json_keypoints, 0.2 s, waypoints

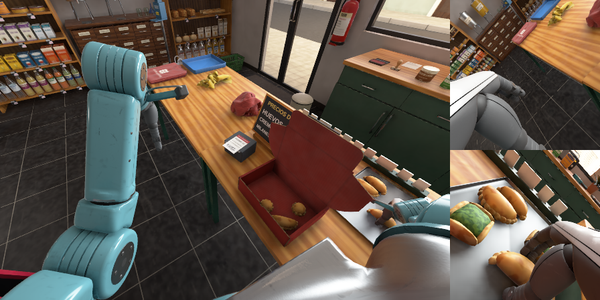R 113 -701 19, 0 -2 -100, 17 -99 2, 55, tips 15 11 125, 21 82 125, 4 82 125. L 510 -26 382, 0 0 -100, -100 0 0, 96, tips 15 12 123, 21 -106 124, 4 -106 125. Base. Head -26 46. Camera 102 -35 687, 63 -30 -72, -43 -90 0
{"right": {"points": [112.6, -698.6, 139.1, 106.9, -663.4, 18.4, 119.6, -737.8, 19.8], "thumb": [15.1, 11.4, 124.5], "index": [21.5, 82.0, 125.3], "middle": [4.3, 81.8, 125.1]}, "left": {"points": [510.0, -26.2, 502.0, 451.9, -26.3, 382.0, 567.9, -26.2, 381.9], "thumb": [15.2, 12.0, 123.1], "index": [21.2, -105.7, 124.2], "middle": [4.1, -106.2, 125.3]}, "base": [0.0, 0.0, 0.000], "head": [-0.450, 0.799]}

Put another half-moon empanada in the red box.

{"right": {"points": [112.6, -698.6, 139.0, 107.4, -667.2, 18.4, 118.9, -734.2, 19.7], "thumb": [15.1, 17.4, 124.5], "index": [21.5, 77.0, 125.3], "middle": [4.3, 76.8, 125.1]}, "left": {"points": [510.0, -26.8, 501.9, 451.9, -26.8, 381.9, 567.9, -26.8, 381.8]}, "base": [-0.1, 0.0, 0.000]}
